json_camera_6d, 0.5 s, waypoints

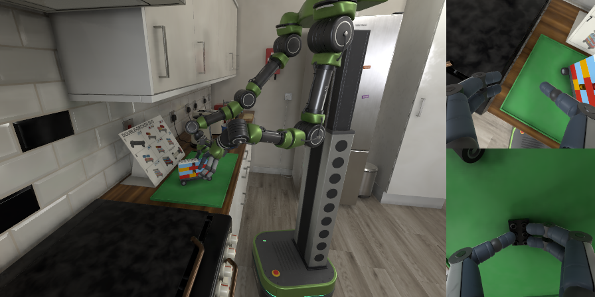R -101 100 1248, 1 93 36, -97 -8 22, 15, tips 0 -16 128, 12 17 130, -12 16 131. L -90 96 881, -57 81 16, -23 -34 91, 60, tips 0 39 137, 12 -38 138, -12 -38 138. Base. Camera 1460, 0 -94 -35
{"right": {"position": [-0.101, 0.100, 1.248], "rotation": [-0.228, 0.349, -0.909, -0.974, -0.076, 0.215], "gripper": 0.015, "thumb": [0.000, -0.016, 0.128], "index": [0.012, 0.017, 0.130], "middle": [-0.012, 0.016, 0.131]}, "left": {"position": [-0.090, 0.096, 0.881], "rotation": [-0.790, -0.481, -0.380, -0.228, -0.345, 0.910], "gripper": 0.060, "thumb": [0.000, 0.039, 0.137], "index": [0.012, -0.038, 0.138], "middle": [-0.012, -0.038, 0.138]}, "base": [0.000, 0.000, 0.000]}

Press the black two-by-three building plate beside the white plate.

{"right": {"position": [-0.101, 0.096, 1.246], "rotation": [-0.229, 0.348, -0.909, -0.973, -0.077, 0.215], "gripper": 0.000, "thumb": [0.000, -0.011, 0.126], "index": [0.012, 0.012, 0.129], "middle": [-0.012, 0.012, 0.129]}, "left": {"position": [-0.090, 0.096, 0.881], "rotation": [-0.790, -0.481, -0.380, -0.228, -0.345, 0.910], "gripper": 0.060, "thumb": [0.000, 0.039, 0.137], "index": [0.012, -0.037, 0.138], "middle": [-0.012, -0.038, 0.138]}, "base": [0.000, 0.000, 0.000]}
